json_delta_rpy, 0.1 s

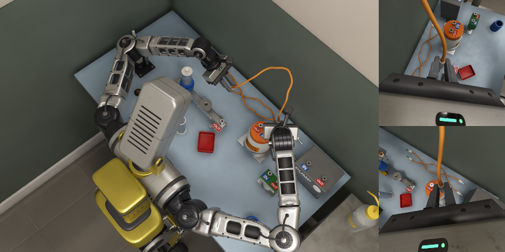R 501 -180 1074, 54 39 -74, 68 -72 12, 13. L 492 53 1043, 22 -61 -76, -97 -18 -14, 13. Base. Camera -136 -416 2343, 28 31 -91, 75 -66 0

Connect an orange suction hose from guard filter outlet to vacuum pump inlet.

{"right": {"position": {"x": 0.3, "y": -10.7, "z": -0.8}, "rotation": {"roll": 0.7, "pitch": -1.1, "yaw": -0.9}, "grip": 0.00}, "left": {"position": {"x": -4.5, "y": -21.4, "z": -4.2}, "rotation": {"roll": -1.7, "pitch": 0.1, "yaw": 0.0}, "grip": 0.00}}
